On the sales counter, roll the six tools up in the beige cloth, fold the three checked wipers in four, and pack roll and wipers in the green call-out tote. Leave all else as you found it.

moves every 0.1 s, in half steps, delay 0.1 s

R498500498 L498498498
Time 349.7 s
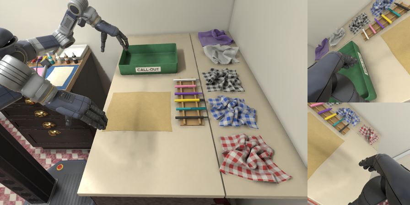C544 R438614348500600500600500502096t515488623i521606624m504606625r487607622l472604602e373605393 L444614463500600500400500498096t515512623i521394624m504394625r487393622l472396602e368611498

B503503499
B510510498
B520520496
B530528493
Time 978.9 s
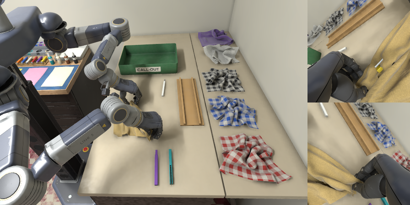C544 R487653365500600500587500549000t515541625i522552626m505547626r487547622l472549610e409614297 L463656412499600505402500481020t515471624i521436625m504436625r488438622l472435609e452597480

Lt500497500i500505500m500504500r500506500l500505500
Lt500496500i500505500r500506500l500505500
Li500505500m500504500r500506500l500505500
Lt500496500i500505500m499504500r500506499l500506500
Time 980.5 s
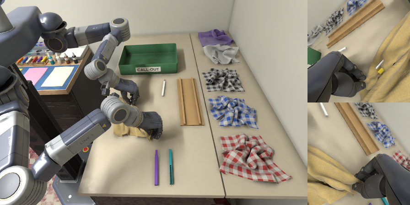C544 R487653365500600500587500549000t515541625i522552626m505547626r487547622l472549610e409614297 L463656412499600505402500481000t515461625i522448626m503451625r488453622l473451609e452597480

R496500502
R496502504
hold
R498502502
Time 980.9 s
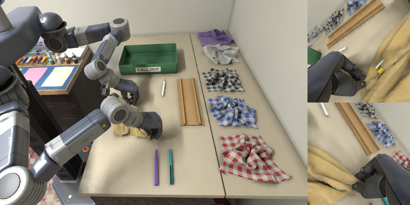C544 R487653365500600500587500549000t515541625i522552626m505547626r487547622l472549610e409615297 L463656412499600505402500481000t516460625i523447626m508450626r488453622l473451609e452597480

R498502502
R498502502
R496502504
hold
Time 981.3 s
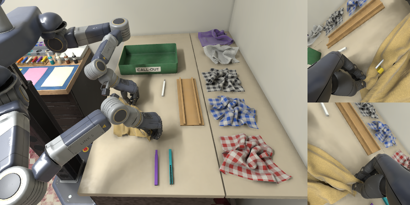C544 R487654365500600500587500549000t515541625i522552626m505547626r487547622l472549610e409615297 L463656412499600505402500481000t516460625i523447626m508450626r488453622l473451609e452597480

R498502502
R498502502
R498502502
hold
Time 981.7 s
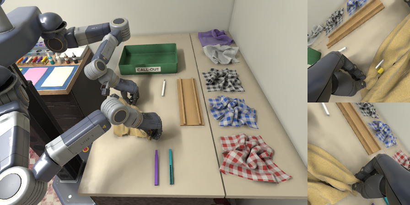C544 R486655365500600500587500549000t515541625i522552626m505547626r487547622l472549610e409616297 L463656412499600505402500481000t516460625i523447626m508450626r488453622l473451609e452597480

R496502502
hold
R498502502
R498502504
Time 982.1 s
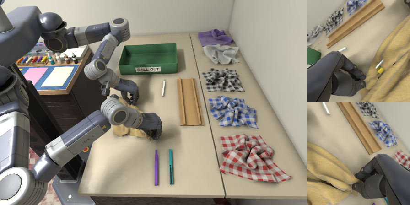C544 R486655365500600500587500549000t515541625i522552626m505547626r487547622l472549610e409616297 L463656412499600505402500481000t516460625i523447626m508450626r488453622l473451609e452597480

hold
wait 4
Rt505538478
Rt503526487i498486494m499498496r500506501l499505500
Rt501501497i499504499m499512501r499514501l499513501
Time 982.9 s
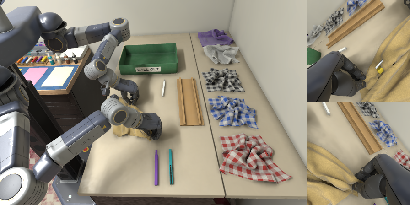C544 R486656366500600500587500549000t515541625i522552626m505547626r487547622l472549610e409616297 L463656412499600505402500481000t516460625i523447626m508450626r488453622l473451609e452597480

Rt500485500i499515500m499516501r500522501l500521501
Rt500482500i498517500m500521501r500515499l501516500
Rt500482501i499515499r501508499l501508499
Rt500493500i499505499m500507499r501503499l501503499
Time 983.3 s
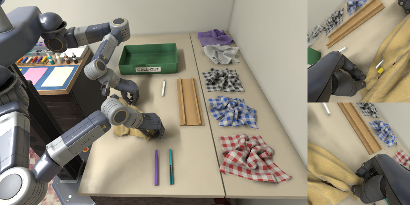C544 R486656366500600500587500549016t515532624i521564626m504562626r487566623l471567611e409616297 L463656412499600505402500481000t516460625i523447626m508450626r488453622l473451609e452597480

Ri500500499
Rt500501500m500499500r500501500
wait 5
R498500500
R498500498
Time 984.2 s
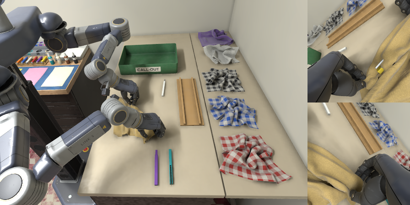C544 R486656366500600500587500549029t515525624i521569625m504568625r487569622l472570610e409616297 L463656412499600505402500481000t516460625i523447626m508450626r488453622l473451609e452597480

R500498494
R502496492
R502496490
R502496488
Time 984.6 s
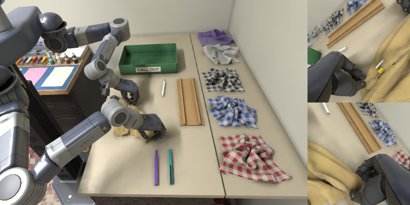C544 R487656364500600500587500549029t515525624i521569625m504568625r487569622l472570610e408616297 L463656412499600505402500481000t516460625i523447626m508450626r488453622l473451609e452597480

R502496488
R502492490 L498498502
R502488490r500497500l500498500
R500484492t500505499i500498499m500498499r500495500l500495500
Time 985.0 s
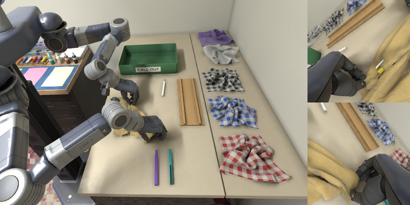C544 R488655361500600500587500549029t515525624i521569625m504568625r487569622l472570610e407616297 L463656412499600505402500481000t516460625i523447626m508450626r488453622l473451609e452597480

R498480494t501509498i500495499m500497499r500495500 L500494502
R498476498t501511498i500495499m500497499e504484498 L500490504
R498474500t500496501i500501501m500502501r500504500l500505500e506478498 L500486504
R496474500t499493502e504482498 L500484504
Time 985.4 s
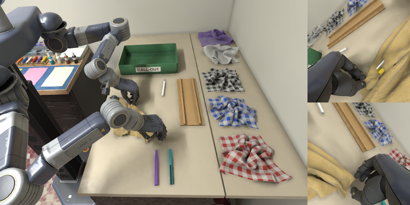C544 R488651360500600500587500549018t516532622i521565624m504566624r487564622l472566610e407614296 L464655412499600505402500481000t516460625i523447626m508450626r488453622l473451609e452596481

R496478500e504490500 L500484504
R496482500 L500486504
R498488500 L500490502
R498492500 L500494502
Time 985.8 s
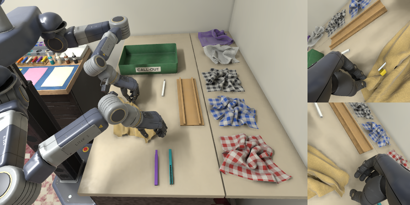C544 R488646359500600500587500549027t515526624i521568625m504569626r487569622l472571610e407611295 L464652412499600505402500481000t516460625i523447626m508450626r488453622l473451609e451595481

R498494502 L498496502
hold
hold
hold
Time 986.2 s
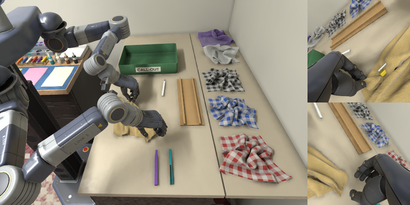C544 R488645359500600500587500549028t515526624i521568625m504569626r487569622l472571610e407610295 L464651412499600505402500481000t516460625i523447626m508450626r488453622l473451609e451595481

R496502502t500502500i500499500m500499500r500495500l500495500
R494504504500502500500t501511498i500495499m500496499
R490506506500506500500t500504500i500497500m500496500r500497500l500497500
R486510507498508500500t501509498i500495499m500497499r500499500l500498500
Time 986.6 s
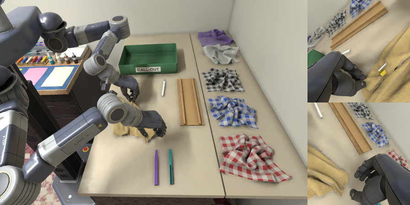C544 R487646359500600500587500549024t515528624i521566625m504568625r487565622l472568610e407611295 L464651412499600505402500481000t516460625i523447626m508450626r488453622l473451609e451595481

R484514507498508500500t502520493i499489497m500494498
R482516507500510500500t500503499i500498499m500498499
R482516509500510500500t500509497i500495499m500496499
R484516509500508500500t498486504i501506502m500502501
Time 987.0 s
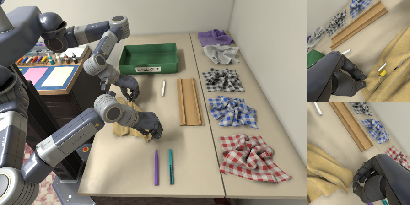C544 R484650361500600500591500542003t516542621i521558623m504562624r487564622l472566610e405613295 L464651412499600505402500481000t516460625i523447626m508450626r488453622l473451609e451595481

R488518508500506500500i500504502
R492516506500506498500
R494516504m500501501
R496516504
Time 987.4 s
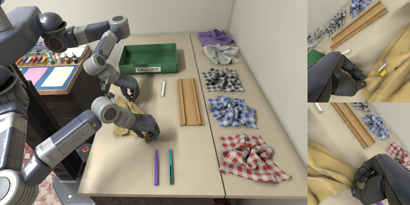C544 R482654362501600500593499537017t515531624i521563625m504563625r487564622l472566610e404615295 L464651412499600505402500481000t516460625i523447626m508450626r488453622l473451609e451595481

R498514502e504502504
R498512502e504496502
R498508502e502502502
hold
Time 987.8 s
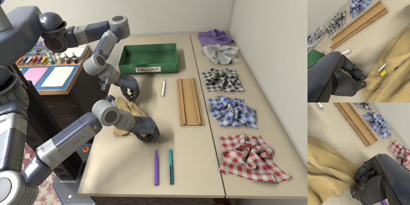C544 R482657362500600500593500537018t515530624i521563626m504564625r487564622l472566610e404616295 L464651412499600505402500481000t516460625i523447626m508450626r488453622l473451609e451595481

R498500502
hold
hold
hold
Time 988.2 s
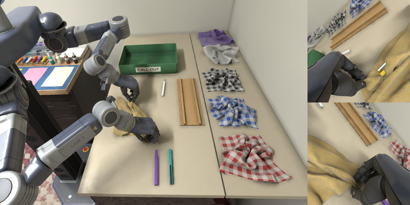C544 R482657362501600500593499537018t515530624i521563626m504564625r487564622l472566610e404616295 L464651412499600505402500481000t516460625i523447626m508450626r488453622l473451609e451595481

Rt500504501i500495500m500495500r500495500l500494500
hold
Rt500505500i500494500m500495500r500495500l501493500
Rt500506500i500494500m500494500r500494500l501493499
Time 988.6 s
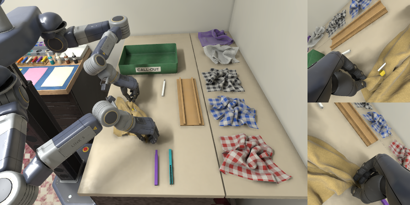C544 R482657362501600500593499537011t515533625i521559626m504560626r487560622l472561610e404616295 L464651412499600505402500481000t516460625i523447626m508450626r488453622l473451609e451595481

Rt500506500i500494500m500495500r500495500l500494499
Rt500505500i500494500m500494500r500494500l500494500
Rt500506500i500493499m500494500r500494500l500495500
Rt501507499i500492498m500494499r500494500l500495500
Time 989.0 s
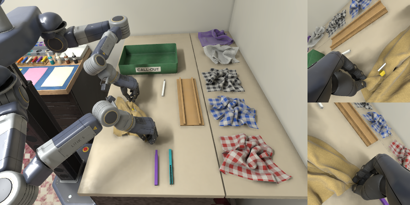C544 R482657362501600500593499537001t514538625i521554627m504554626r487554622l472553609e404616295 L464651412499600505402500481000t516460625i523447626m508450626r488453622l473451609e451595481

Rt501508499m500493499r500494500
Rt502514495i499491497m500495497
Rt503528488i498484494m501491496
Rt506541478i497477489m502488493
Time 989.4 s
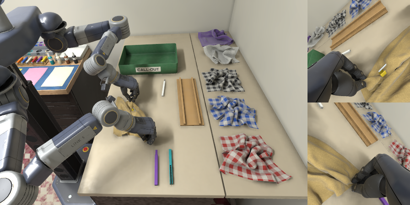C544 R482657362501600500593499537000t514538626i521552626m503551626r487547622l472549609e404616295 L464651412499600505402500481000t516460625i523447626m508450626r488453622l473451609e451595481

Rt506543476i497476488m502487493
hold
hold
hold
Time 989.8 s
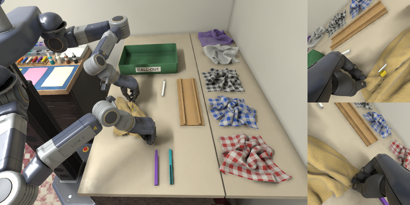C544 R482657362500600500593499537000t515542624i522552626m502547624r487547622l472549609e404616295 L464651412499600505402500481000t516460625i523447626m508450626r488453622l473451609e451595481

Rt506539478
hold
hold
Ri496474487
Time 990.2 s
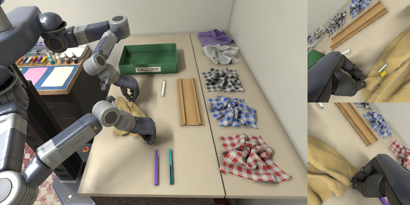C544 R481657362501600500593499537000t515543624i522553626m502547624r487547622l472549609e404616295 L464651412499600505402500481000t516460625i523447626m508450626r488453622l473451609e451595481

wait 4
R498498502 L500496502
R498496502 L502494502
R498494502 L504490502
R498490502 L506488502
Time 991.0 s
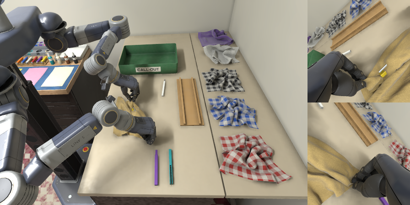C544 R481657362500600500593500537000t515543624i522553626m502547624r487547622l472549609e404616295 L465651412499600505402500481000t516460625i523447626m508450626r488453622l473451609e451594482

R498486502 L508486502500502498500
R500484502 L512484502498506498500
R500484502 L516484503498508496500e495484516
R500482502500502500500 L520486505498510496500
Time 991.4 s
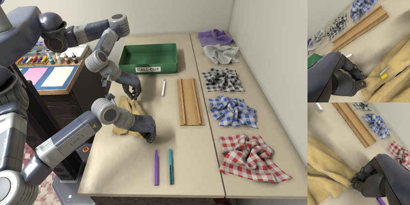C544 R482654362501600500593499537000t515543624i522553626m502547624r487547622l472549609e404615295 L467648412500600504401501484000t516460625i523447626m508450626r488453622l473451609e451593483

R502480500500502498500 L520488505498512496500
R504480500500502496500 L520488505496512496500
R504482500500504496500 L520488505496512494500
R504480500500504496500 L520488503498512494500
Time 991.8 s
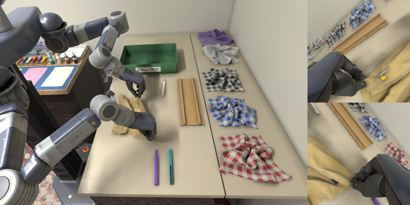C544 R483650362503600500594497535000t515543624i522553626m502547624r487547622l472549609e405613295 L473645413505600502400505493000t517460625i523447626m508450626r488453622l473451609e449591489

R504480500502504496500 L520488503498512496500
R506482500502504496500 L520488503496512496500
R506482500500506494500e504488500 L520490505496510494500
R508482500500506494500 L520492505498510494500
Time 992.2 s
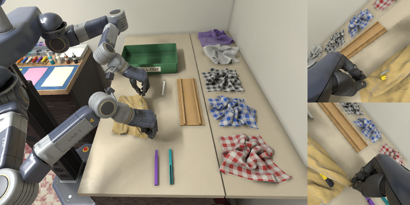C544 R485646362506600501595494532000t515543624i522553626m502547625r487547622l472549609e405612295 L478642413508600500400508502000t517460625i523447626m508450626r488453622l473451609e448590493

R508486500502504496500 L522494503498512496500
R510488500502504496500 L522496503498512496500
R512488500502504494500 L522496503500510496500e496500510
R514490501500506494500 L522496503500510496500e496498508
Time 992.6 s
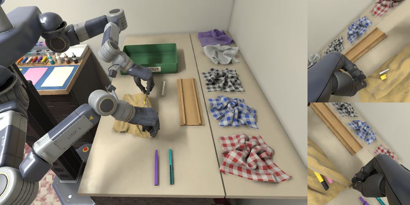C544 R487643361509600502595491529000t515543624i522553626m502547625r487547622l472549609e406611295 L483642414511599499401511510000t517460625i523447626m508450626r488453622l473451609e447591496

R514492501500506494500 L522496503498510494500e493498514
R514494501502506494500 L522496503498510494500
R514494501502504494500 L524496503498510496500
R514494501500504496500 L522496501498510496500
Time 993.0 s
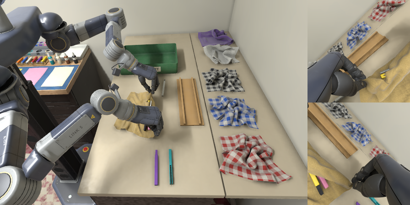C544 R491642361513599503596486525000t515543624i522553626m502547625r487547622l472549609e407612295 L489641414514599498403514517000t517460625i523447626m508450626r488453622l473451609e445590498

R512494500500504496500 L518498501498508496500
R508496500500504496500 L516498503498506496500
R506496500 L510498502500506498500
R502498502500502498500 L506498502500504498500
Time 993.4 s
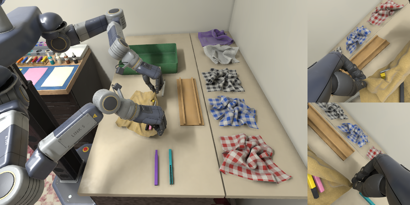C544 R494641361516599503596484522000t515543624i522553626m502547625r487547622l472549609e408612296 L493641414516599496404517523000t517460625i523447626m508450626r488453622l473451609e445592500

R500498502
hold
R498498500
hold
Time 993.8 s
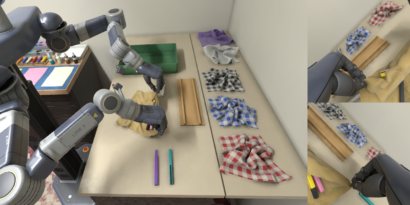C544 R494641361517599503596483521000t515543624i522553626m502547625r487547622l472549609e409612296 L494641414517598496404517524000t517460625i523447626m508450626r488453622l473451609e444592501

hold
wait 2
R500500502 L498498500500502500500
R504500502500500502500
R510502504500502502500 L500500502
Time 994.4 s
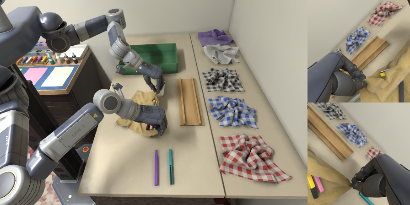C544 R494641361517599503596483521000t515543624i522553626m502547625r487547622l472549609e409612297 L494641414517598496405517524000t517460625i523447626m508450626r488453622l473451609e444592501

R516504505500504502500 L502500504
R518508507500504504500 L504500504500502500500
R520508507500504506500 L504500502500504500500
R522508507e525490515 L504500502500504500500
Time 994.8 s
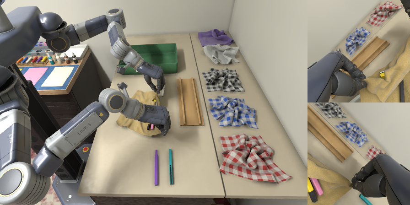C544 R498642362514599502597486519000t515543624i522553626m502547625r487547622l472549609e413612299 L495641414517598496405517525000t517460625i523447626m508450626r488453622l473451609e444592501

R520508505500502504500 L504502504500504500500
R516512505500504506500 L506502504
R514514507500504506500 L506502504500504500500
R512516506498502504500 L504502502
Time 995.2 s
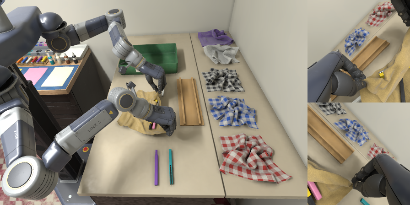C544 R503645363510599502598490517000t515544624i522553626m502547625r487547622l472549609e417610301 L496642415516599496405517528000t517460625i523447626m508450626r488453622l473451609e444593502

R508518506498502504500 L504500504498504500500
R506518504500502506500 L506500504500506500500
R506518506500502506500 L506502504500506498500
R508518506500502504500 L502502502
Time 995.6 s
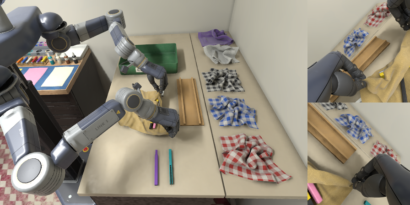C544 R505649364506600501599494516000t515544624i522553626m502547625r487547622l472549609e420611304 L498642415516599495406517531000t517460625i523447626m508450626r488453622l473451609e443594503

R508518504498502504500 L502502502500504500500
R506516504498502504500 L502502502e500496500
R504512504500502504500 L502502504500502500500
R502508504
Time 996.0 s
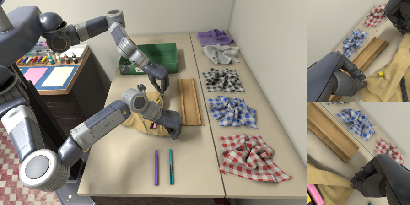C544 R507653365502600500599498514000t515544624i522553626m502547625r487547622l472549609e423612307 L499643415516599494407517534000t517460625i523447626m508450626r488453622l473451609e443594504

R500506502500500502500 L498500502498502500500
hold
hold
hold
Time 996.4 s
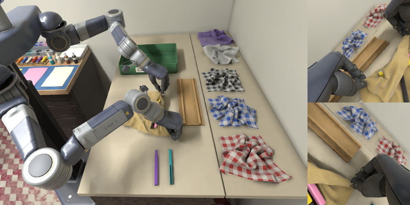C544 R507655365500600500599500514000t515544624i522553626m502547625r487547622l472549609e424612308 L500643416516598493408517535000t517460625i523447627m508450626r488453622l473451609e442594504

hold
Rt503523489i498491497m501506500r501508500l499507500
Rt497488500i498507501m501508500
Ri498507501m501508500r501508500
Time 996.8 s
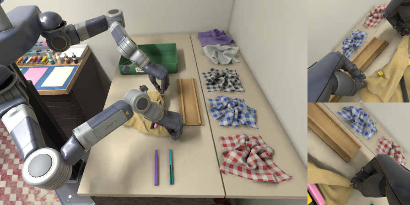C544 R507655365500600500599500514000t514545623i522555627m503552625r488552622l471554609e424612307 L499643416516598493408517535000t517460625i523447627m508450626r488453622l473451609e442594504

Rt498485500i499508501m501507500r500508500l500508500
Rt498484500i500507501l501506500
Ri500507502r499504500
Ri500507501l501502500
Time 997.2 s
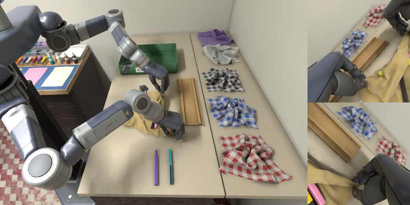C544 R507655365500600500599500514015t511528624i520557627m504559625r488559622l472561609e424612307 L499643416516598493408517535000t517460625i523447627m508450626r488453622l473451609e443594504

Ri500507501
Ri501507500
Ri501507500
Ri501507500
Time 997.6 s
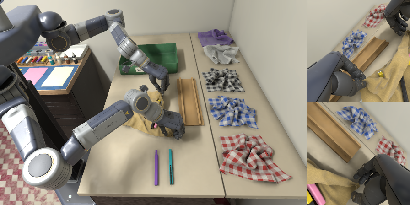C544 R507655365500600500599500514025t511523624i521566628m504559625r487560622l472562609e424612307 L499643416516598493408517535000t517460625i523447627m508450626r488453622l473451609e443594504

Ri500507499
Ri500507499
R498498500
R498496496i500500498
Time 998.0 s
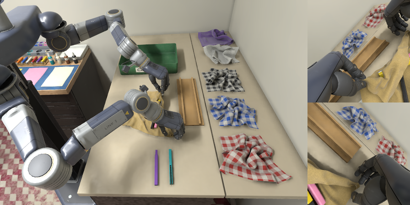C544 R507655365500600500599500514030t511523624i521575627m504559625r487560622l472562609e424612307 L499643416516598493408517535000t517460625i523447627m508450626r488453622l473451609e443594504

R498492492
R498490488i500496498
R499486486
R499482486
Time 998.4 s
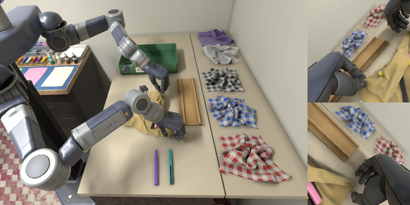C544 R508653363500600500599500514028t511523624i521572625m504559625r487560622l472562609e423612307 L499643416516598493408517535000t517460625i523447627m508450626r488453622l473451609e443594504

R498476490
R496472492
R490472496502502500500e498484494
R484474501504504500500
